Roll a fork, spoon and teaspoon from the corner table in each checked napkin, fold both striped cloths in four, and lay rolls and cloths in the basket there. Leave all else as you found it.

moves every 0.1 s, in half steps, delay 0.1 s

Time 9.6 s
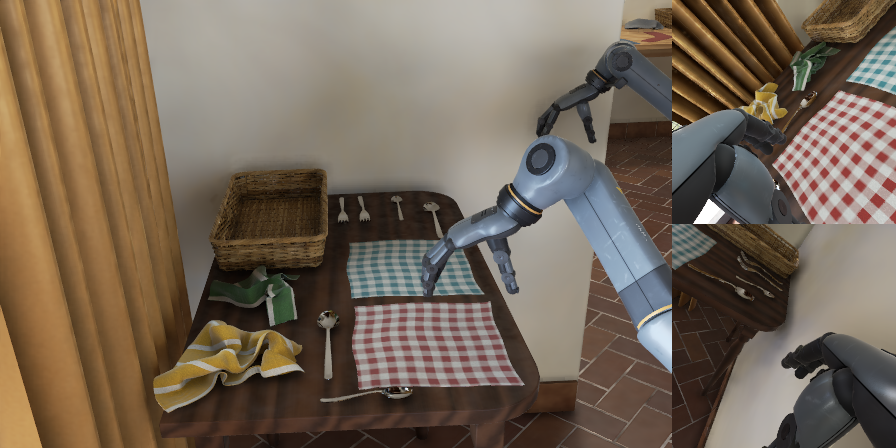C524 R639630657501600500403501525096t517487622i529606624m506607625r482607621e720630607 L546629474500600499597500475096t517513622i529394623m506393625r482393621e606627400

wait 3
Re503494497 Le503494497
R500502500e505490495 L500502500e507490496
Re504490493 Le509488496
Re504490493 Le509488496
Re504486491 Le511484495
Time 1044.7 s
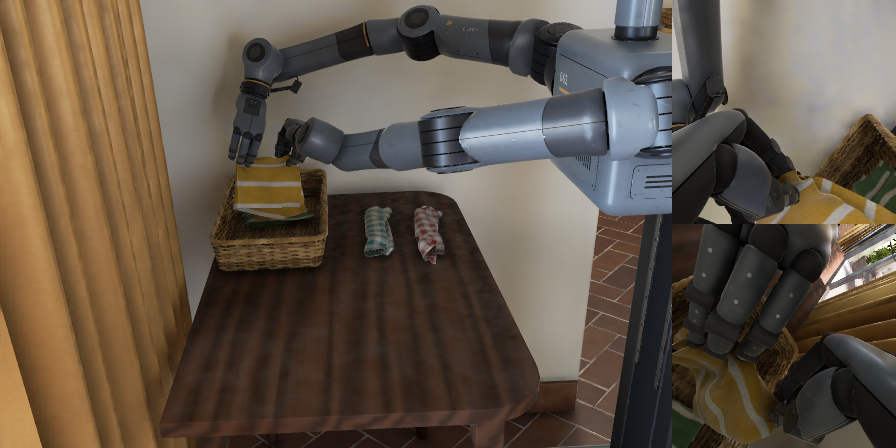C524 R446620609467592519501521402000t517540623i524553625m506549626r487547621e543557616 L471620609457575550501556417000t516464624i524447626m506447626r487452621e540578493

hold
hold
hold
hold
hold
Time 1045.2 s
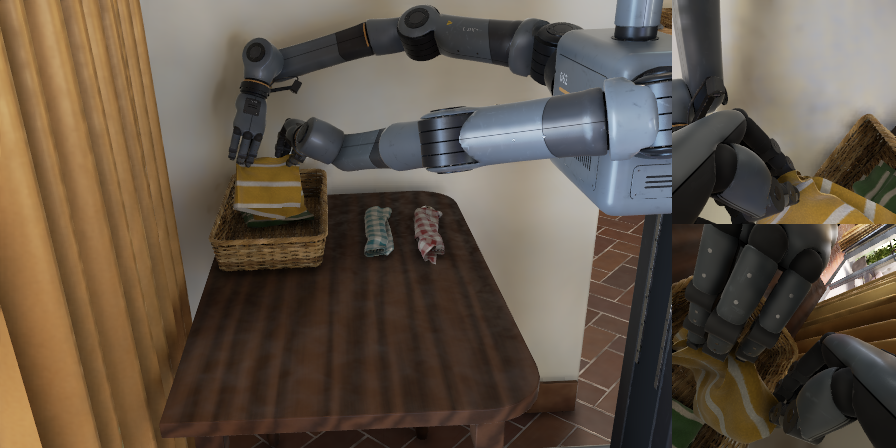C524 R446620609467592519501521402000t517540623i524553625m506549626r487547621e543557616 L471620609457575550501556417000t516464624i524447626m506447626r487452621e540578493

hold
hold
hold
hold
hold
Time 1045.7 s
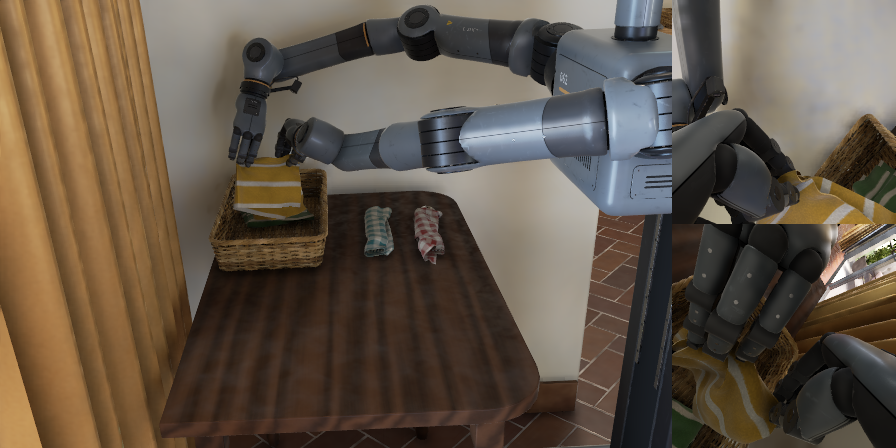C524 R446620609467592519501521402000t517540623i524553625m506549626r487547621e543557616 L471620609457575550501556417000t516464624i524447626m506447626r487452621e540578493

hold
hold
hold
R500512500502500500500 L500512498
R500526498 L500526498
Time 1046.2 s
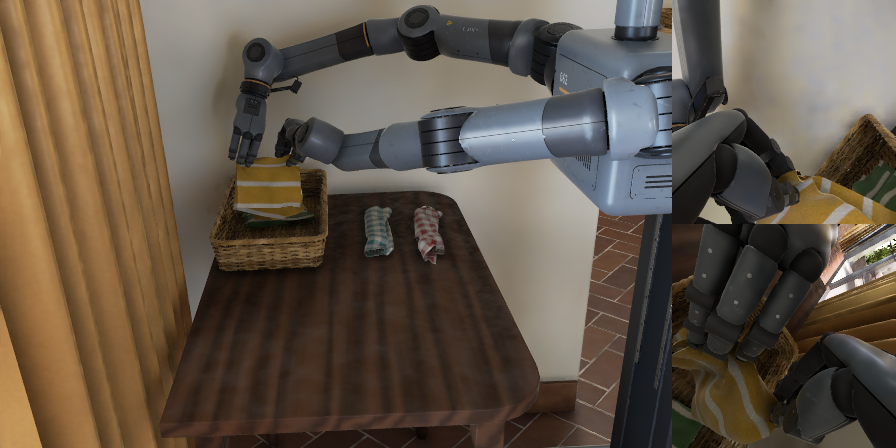C524 R446620609467592519501521402000t517540623i524553625m506549626r487547621e543557616 L471620609457575550501556417000t516464624i524447626m506447626r487452621e540578493

R500532496504500500500 L500530498
R500530496 L500530496
R501526494502500502500 L499526494498500500500
R501524490502500502500 L501522492496500500500
R500520486502500500500 L500520486496500500500
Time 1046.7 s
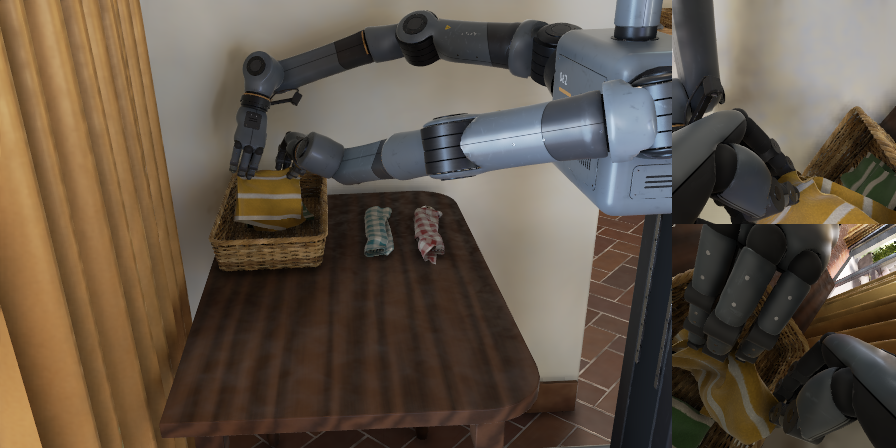C524 R446628608467592522501524403000t517540623i524553625m506549626r487547621e543560616 L471628608457575550501555417000t516464624i524447626m506447626r487452621e541582495

R500520480 L499520478496500500500
R499518474 L499518474494500501500
R501518472 L501518474494500499500
R501518476 L503518475494500499500
R501518478498500500500 L501518476492500501500
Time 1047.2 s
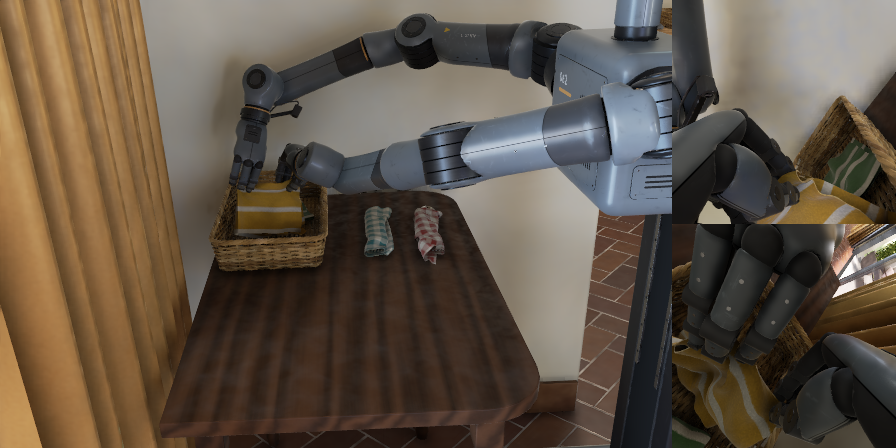C524 R446633602467592523502524403000t517540623i524553625m506549626r487547621e542561615 L471633603457578546501551414000t516464624i524447626m506447626r487452621e540584490

R499518478496500500500 L499518478490500501500
R499520478496500500500 L499520478490500499500
R499520478496500500500 L502518480490500499500
R499518478496500500500 L499518478490500499500
R501518478496500500500 L500518480490500499500
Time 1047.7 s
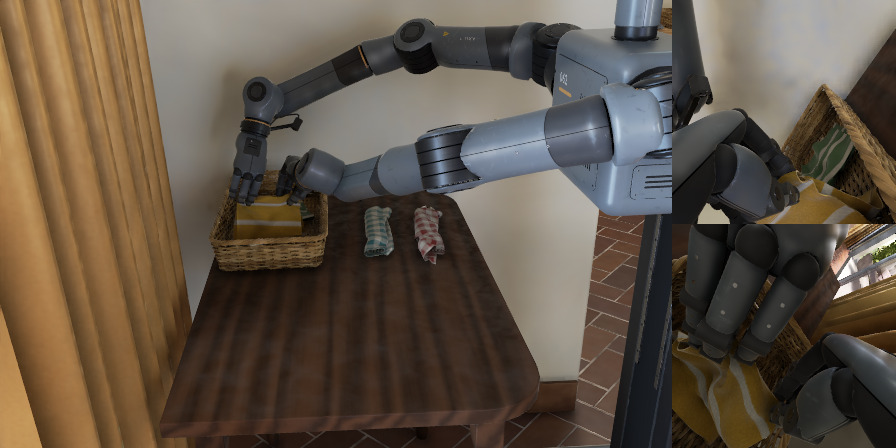C524 R447639596467592520501522402000t517540623i524553625m506549626r487547621e541564614 L471639596457581539501544410000t516464624i524447626m506447626r487452621e538583486

R502520480496500500500 L502518480490500499500
R502520480496500500500 L502520480490498499500
R500520480496500500500 L500518480490498501500
R499520478494498501500 L500518480488500501500
R500520480494500501500 L499520478486500500500
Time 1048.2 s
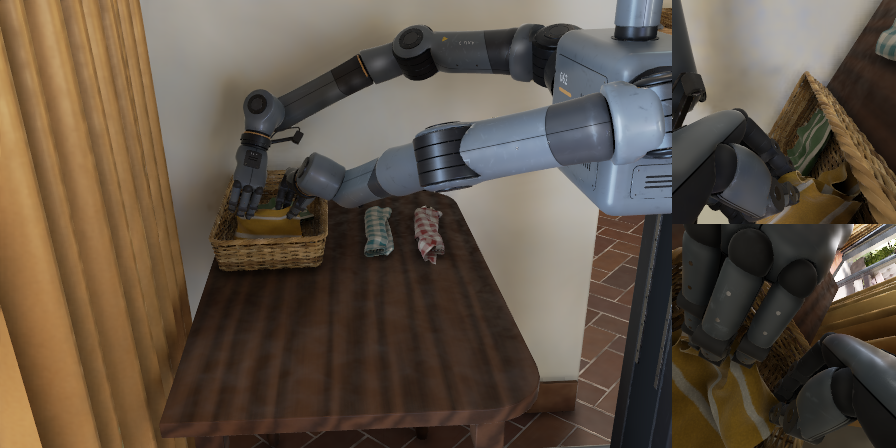C524 R447645590467593516501517402000t517540623i524553625m506549626r487547621e540568612 L471645590456585530501534406000t516464624i524447626m506447626r487452621e537581483

R502522482492500499500 L500520480486500500500
R502520482492500499500 L502520482486500500500
R500522482492500501500 L502520482486500500500
R500522482492500501500 L500520482488500499500
R500524482494500501500 L500520484488500499500
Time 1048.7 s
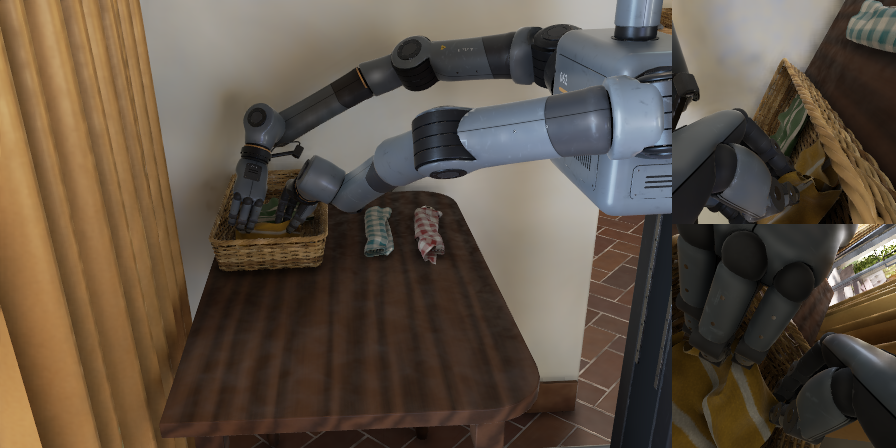C524 R447651584467594509501510401000t517540623i524553625m506549626r487547621e540574610 L471651584457588519501521402000t516464624i524447626m506447626r487452621e536575485

R500522484494500501500 L500522486486500500500
R501526488492500501500 L501524488488500499500
R501526490492500501500 L499522490490500499500
R499514494 L499512494492498501500
L500502498
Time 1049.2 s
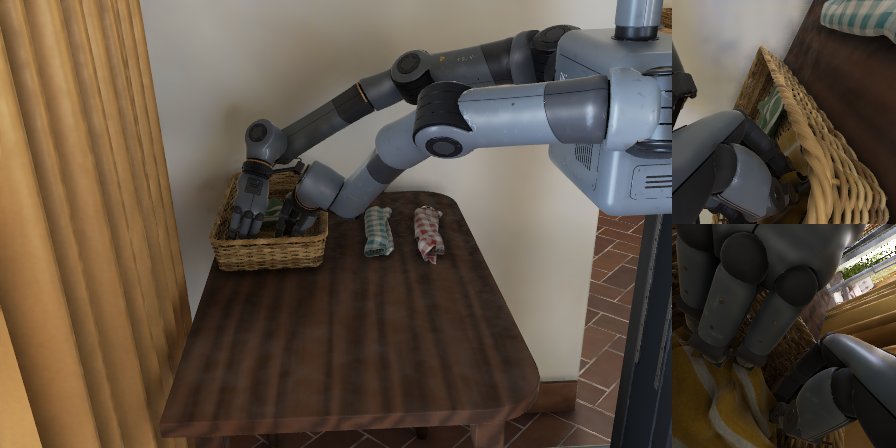C524 R447658580467594503501504400000t518540623i524553625m506549626r487547621e540579608 L471657581457590509501511401000t516464624i524447625m506447626r487452621e538570493

R500500500 L502502498500500500500
hold
hold
L500500500
hold
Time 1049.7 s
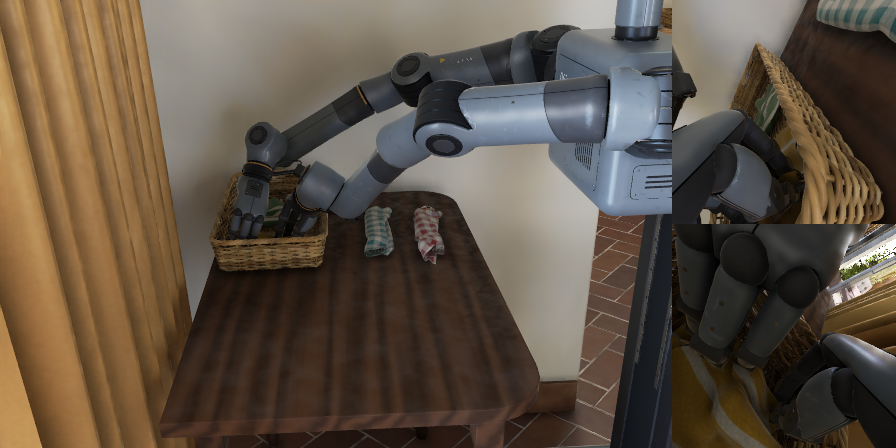C524 R447658580467594503501504400000t518540623i524553625m506549626r487547621e540579608 L471657581457590509501510401000t516464624i524447625m506447626r487452621e538570492

Rt503525488i499484493m500492495r500502500 Lt504470487i499518492m500510494r500499500
R500500498t501510495i500497497m500504498r499511501 L500500502t502486494i500505497m500500497r499493500
Rt500491500i501514501m500513500r498519500 L500500504t501504499i501491499m500491498r498480502
R500500498t499484501i501512500m500515500r498519500 L500500504t501511500i501486499m500490498r499486500
R500500498t499481502i501515500m500514499 L500500504t501513501i501486500m500487500
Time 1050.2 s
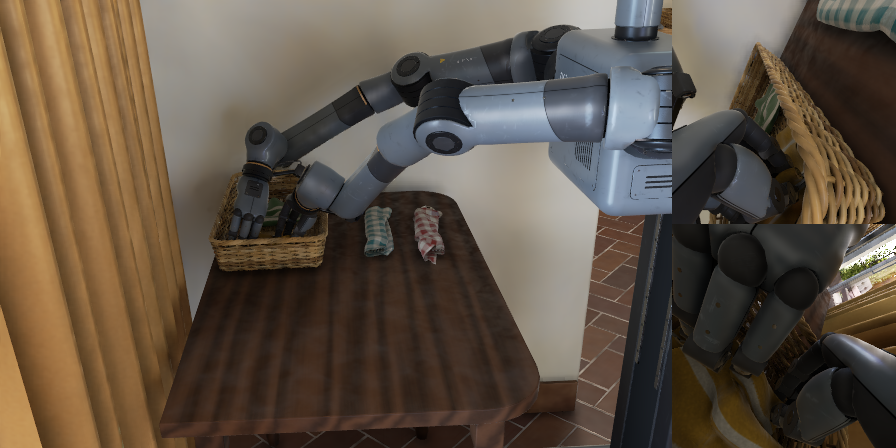C524 R447658580467594503501504400005t518537622i525560625m506558625r486561621e540579608 L471658581457590509501510401005t517464623i524442625m506442624r486439622e539570494

R502502496t499490501i501508500m500510500 Lt500509501i501492500m500492501r500495499
Rt500497500i500504500m500505500 L498500502t500503500i500498500
L498500504
R500500500 L501500506t500499500
R500500498 Le500506498
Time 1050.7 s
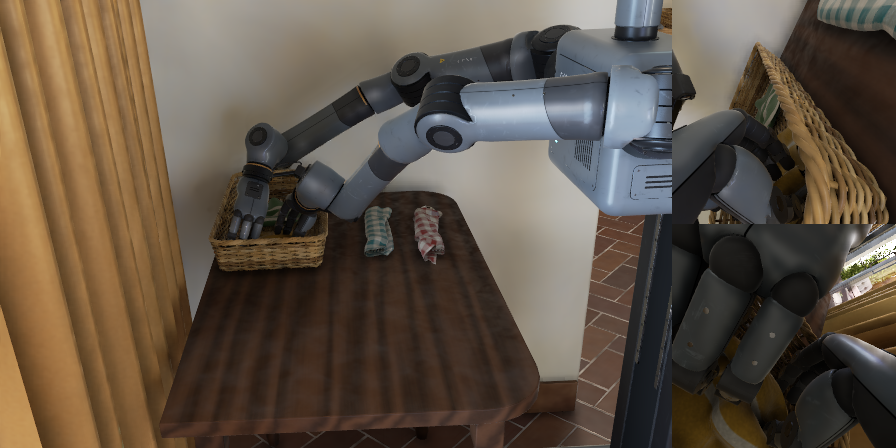C524 R447658579467594503501504400029t517524623i526570625m506570625r485570621e540580608 L471658582457590509502510401026t517474623i525432625m506432625r486432621e539569496

L500500502
R500500498
hold
hold
R502494500 L502496500
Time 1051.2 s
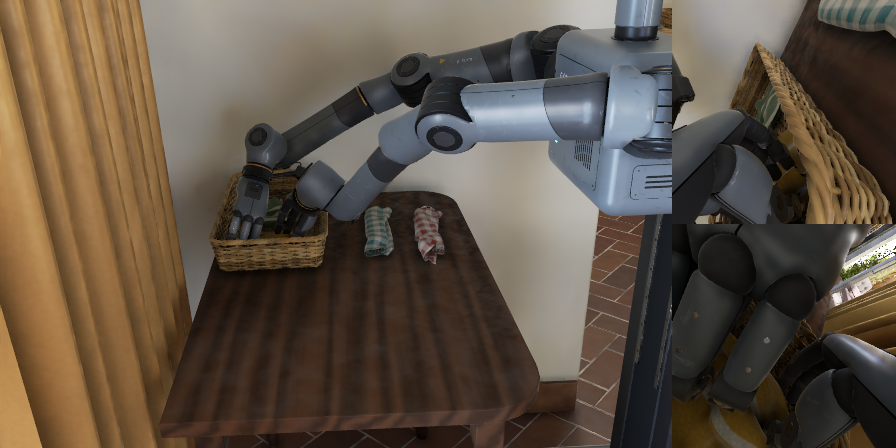C524 R447658579467594503501504400029t517524623i526570625m506570625r485570621e539580607 L471658583457590509502510401025t517474624i525432625m506432625r486432621e540570496

R502490500 L502492502
R502486500 L504486500
R504484498 L506480499
R502482500 L506474499
R502482500 L506468499
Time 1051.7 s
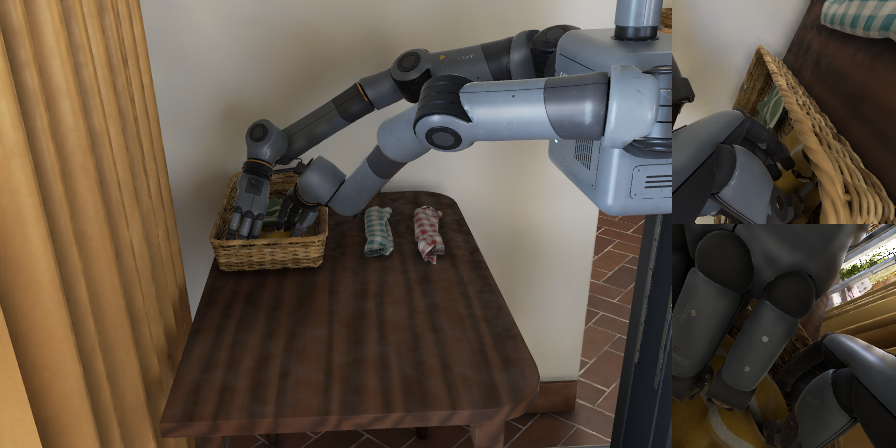C524 R447656579467594503501504400029t517524623i526570625m506570625r485570621e540577609 L472655583457590509502510401025t517474624i525432625m506432625r486432621e538568494

R502482500 L508466499
R502480500 L508460497500500498500
R502478500 L509442491502498496500
R502478500500500498500 L512424484501496494500
R503476506498500498500 L517428476501496492500
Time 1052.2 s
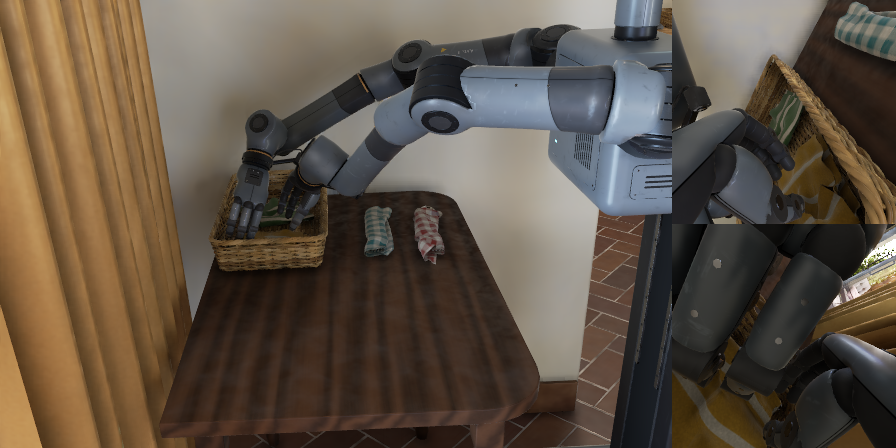C524 R448650579467594503501504400029t517524623i526570625m506570625r485570621e541573612 L473643582458590509502511401025t517474624i525432625m506432625r486432621e536559488

R506470515496498496500 L521442471503496492500
R507466529496498496500 L525468469505490489500e491480441
R509464541496498496500e508478517 L528486467505484487500e486510429
R512468551495498494500 L534494462504482485500e487526421
R514472555495498494500 L537494457506482485500e492528416
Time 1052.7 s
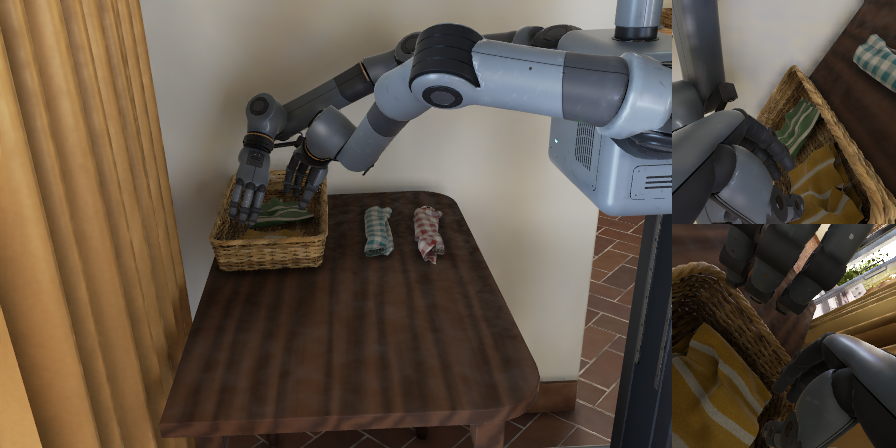C524 R449642585470595500502500400029t517524623i526570625m506570625r485570621e542569615 L480630574465593509511513402025t517474624i525432625m506432625r486432621e534549474

R516484554495500494500 L545498451507482487500e499524418
R514494551 L550498446507482487500e505520417
R512500551500500496500 L555498439507482487500e510524414
R512504549 L559498435504482485500
R512512551500500496500 L564500430504480485500
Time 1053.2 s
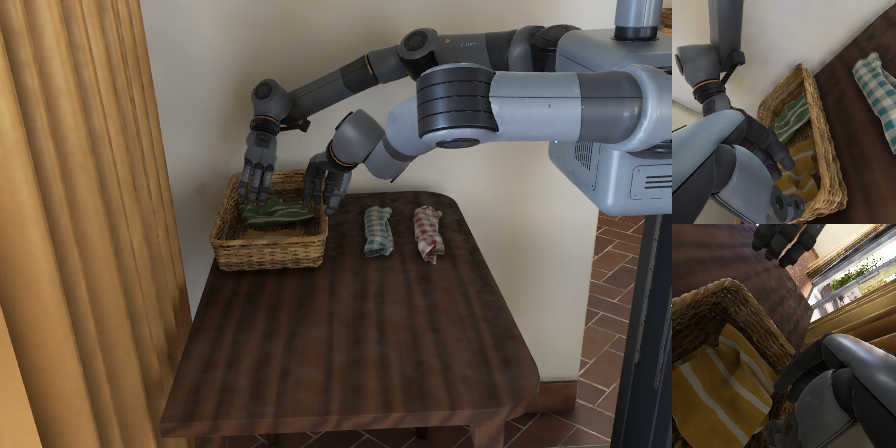C524 R453638600474596496503497400029t517524623i526570625m506570625r485570621e544569618 L492629560475596509530517406025t517474624i525432625m506432625r486432621e535557451

R510514549 L565502432505482487500
R507510529 L541502457503490492500
R501502510 L515502486
hold
R500502500
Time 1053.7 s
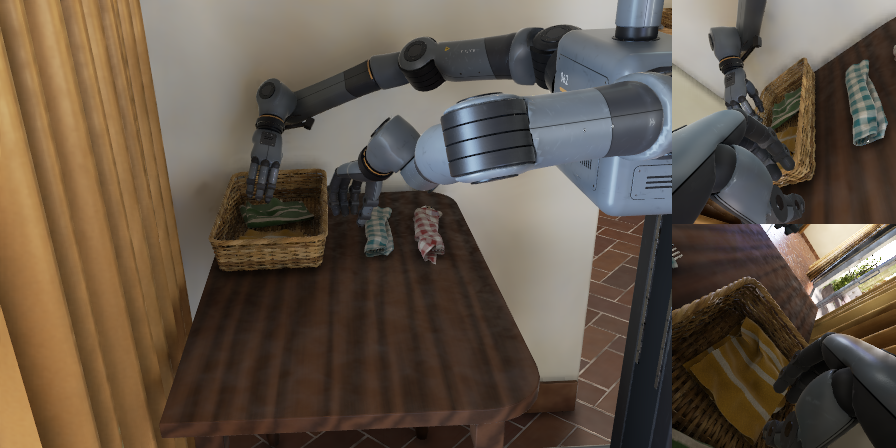C524 R455640609475597496503497400029t517524623i526570625m506570625r485570621e544574617 L505628547481598510543518411025t517474624i525432625m506432625r486432621e540561435

L498500500
hold
R503504494502500498500
R513534470511500495500
R522564445519500492500
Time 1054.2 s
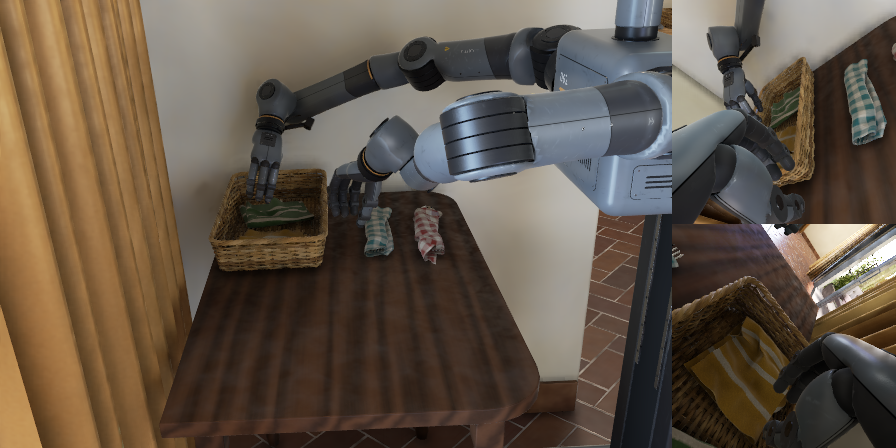C524 R456641609476597497503497400029t517524623i526570625m506570625r485570621e544573617 L504629547482598510543517411025t517474624i525432625m506432625r486432621e540560435

R522564449519500492500
R514550466517500494500
R508538483512500497500
R504530496504500498500
R500526500
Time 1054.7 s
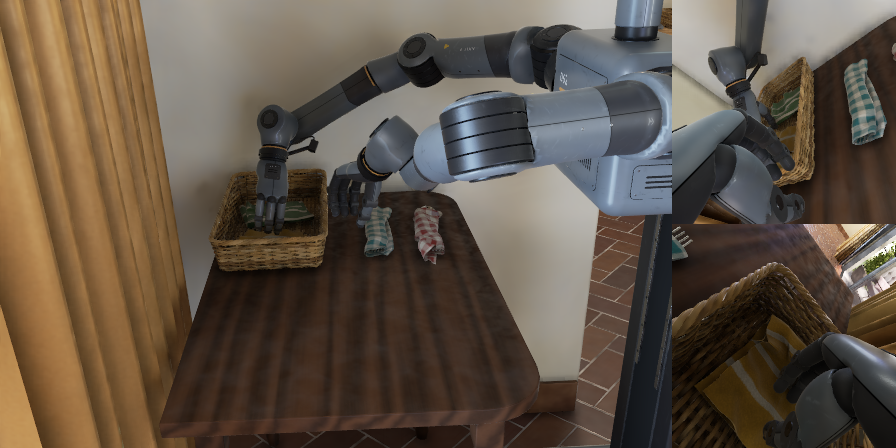C524 R460656599482598512503513401029t517524623i526570625m506570625r485570621e544571617 L504629547482598510543517411025t517474624i525432625m506432625r486432621e540560435

R500522500
R500514500
R500508500
hold
hold
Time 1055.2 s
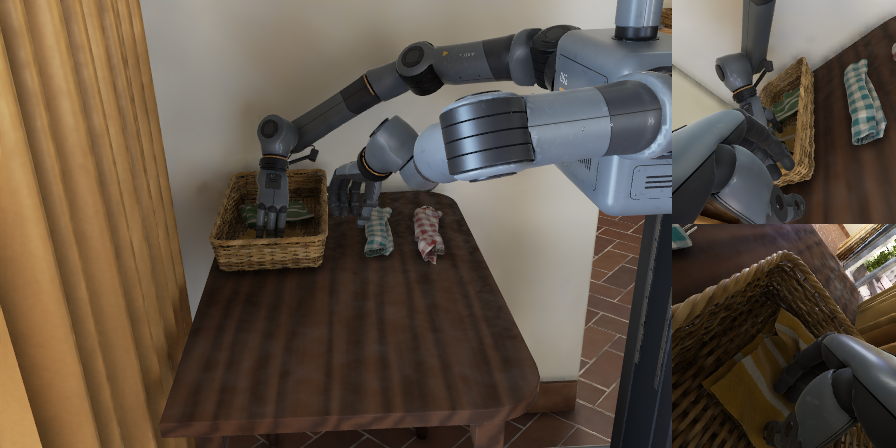C524 R460660599483598512503513401029t517524623i526569625m506570625r485570621e543575615 L505629547482598510543517411025t517474624i525432625m506432625r486432621e540560435

hold
R501504508
R500504514 L500500500
R500504518
R500506520
R500506520
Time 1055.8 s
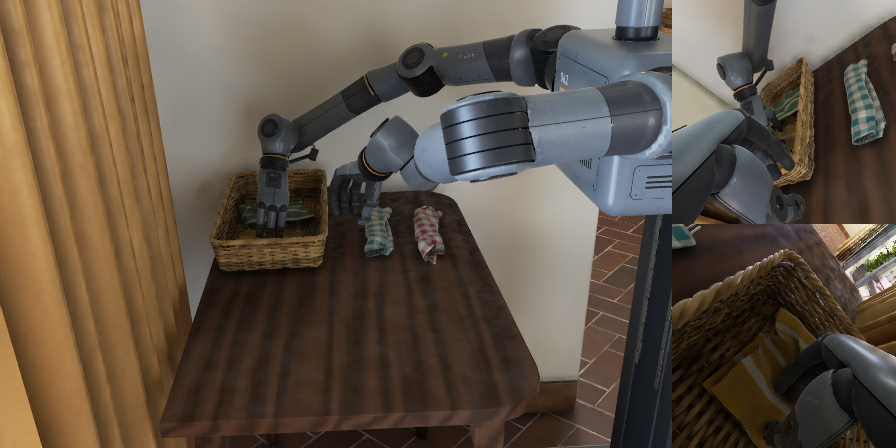C524 R460660601483598512503512401029t517524623i526570625m506570625r485570621e543576615 L505629547482598510543517411025t517474624i525432625m506432625r486432621e540560435

R500504520
R500506520
R500506518i500499500
R502504514
hold
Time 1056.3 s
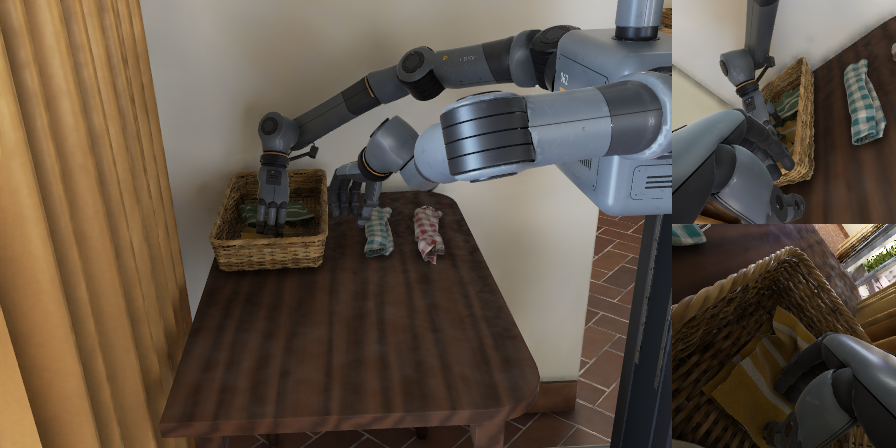C524 R460660605482598511503512401029t517524623i526570625m506570625r485570621e543578615 L505629547482598510543517411025t517474624i525432625m506432625r486432621e540560435

hold
hold
hold
R500488502t500495500i501505500m500505500r500505500
R500472502i501506500
R500464500
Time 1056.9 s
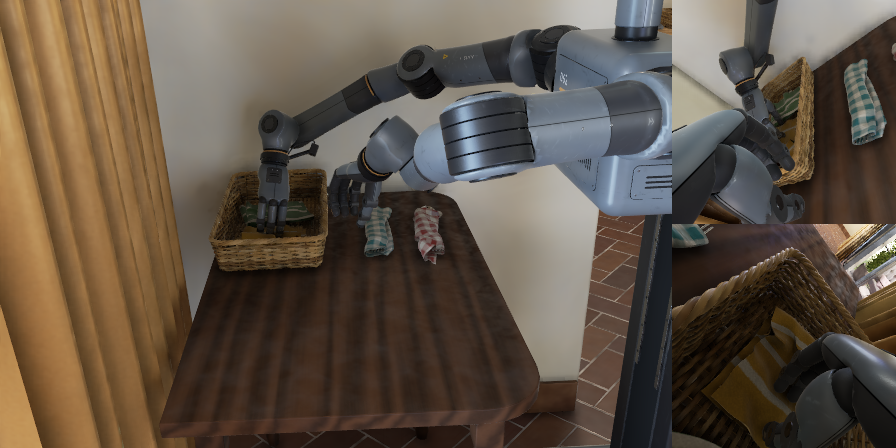C524 R460659606483598512503513401034t517522623i526572625m506572625r485572621e544577615 L504629547482598510543517411025t517474624i525432625m506432625r486432621e540560435

R502468500
R500474498498500502500i500499500
R495484494494500503500i500499500
R482488480491500505500
R468492463489500505500
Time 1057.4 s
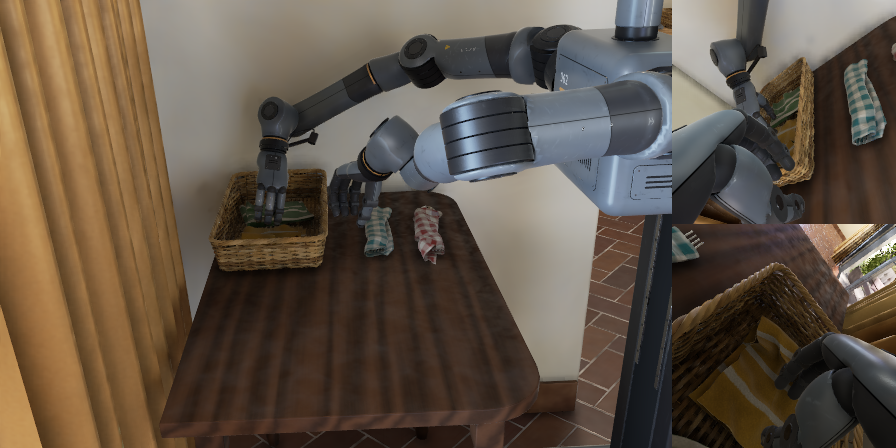C524 R458652604480598508503509400039t517519623i526574625m506575625r485575621e544573617 L505629547482598510543517411025t517474624i525432625m506432625r486432621e539560435

R452494447487500508500
R447498440487500508500
R465498460e477542436
R488500485e491514475
Re498500498
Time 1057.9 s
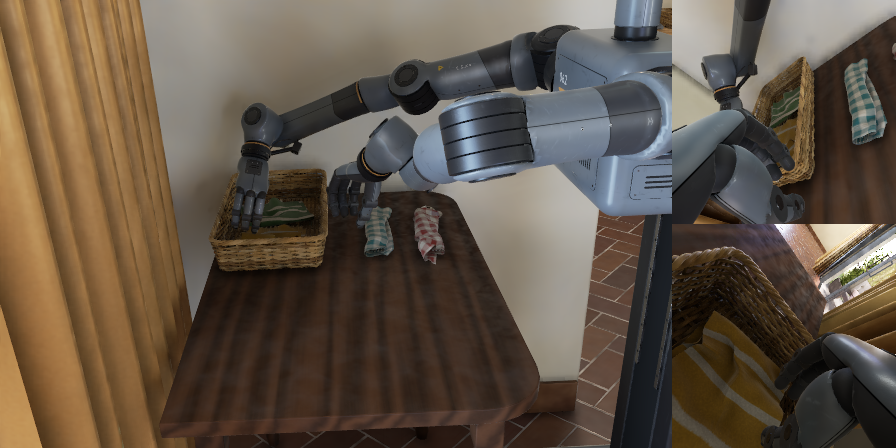C524 R448651593476597500503501400039t517519623i526574625m506575625r485575621e538583604 L504629547482598510543517411025t517474624i525432625m506432625r486432621e540560435

hold
hold
hold
hold
R502508498500500502500t500503500i500499500m500499500
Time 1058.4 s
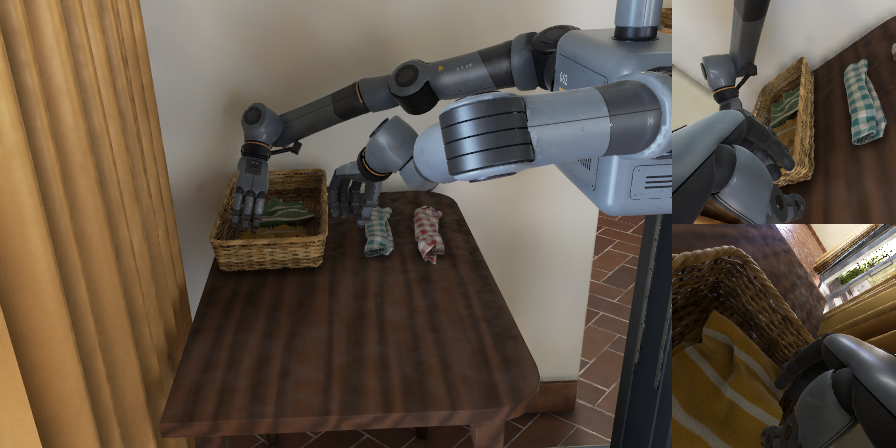C524 R449651593476597500503501400039t517519623i526574625m506575625r485575621e538583604 L504629547482598510543517411025t517474624i525432625m506432625r486432621e540560435

R504516496498500504500t501507499i500497499m500498499
R504520496498500504500t500501500i500499500m500499500
R504520496500500504500t500498500
R503520494501500506500
R505518493501500506500
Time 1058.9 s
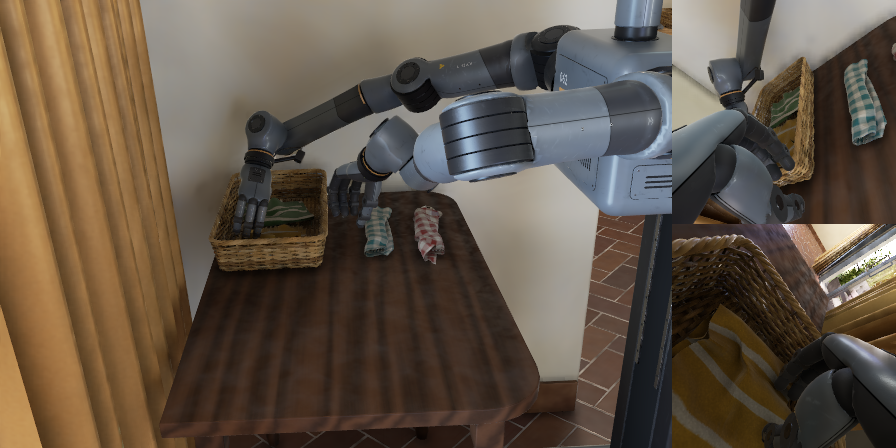C524 R449655592473596500503501400036t517521623i526573624m506574625r485575621e540582607 L504629547482598510543517411025t517474624i525432625m506432625r486432621e540560435

R505518493500500504500
R504516496498500504500
R502512496
hold
R500500500
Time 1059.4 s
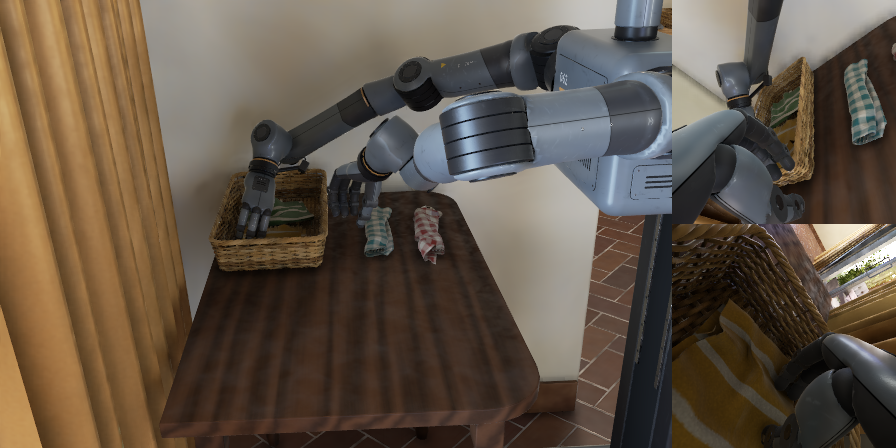C524 R450659591469595499503500400037t517520623i526573625m506574625r485575621e541582609 L504629547482598510543517411025t517474624i525432625m506432625r486432621e540560435

hold
Rt500502500i500498500m500497500r500496499
Rt500504500i500495500m500495500r501494499
Rm500495500
Rt500504500i500495500m500495500r500496500
Ri500495500m500495500r500496500
Rt500503500i500495500m500495500r500496500
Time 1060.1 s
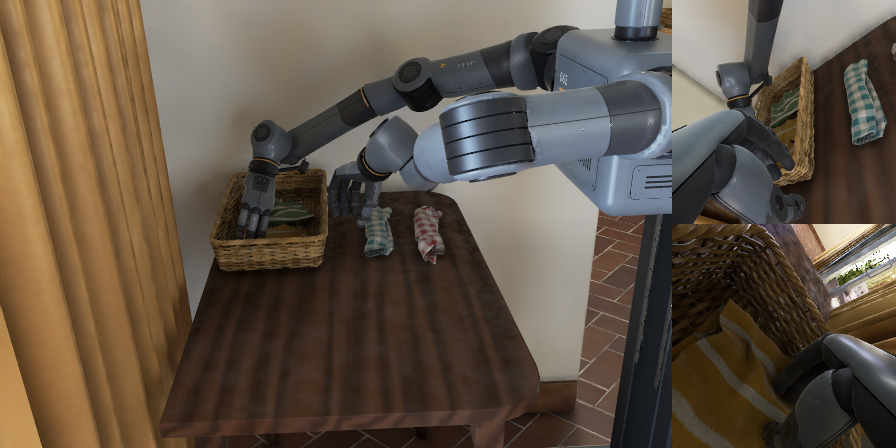C524 R450659591469595499503500400028t517524623i525568625m506568625r485568621e541582609 L504629547482598510543517411025t517474624i525432625m506432625r486432621e540560435

Rt500503500i500495500m500495500r500496500
Rt500504500i500495500m500495500r500496500
Ri500495500m500495500r500496500
Rt500504500i500495500m500495500r500496500
Rt500504500i500495500m500494500r500496500
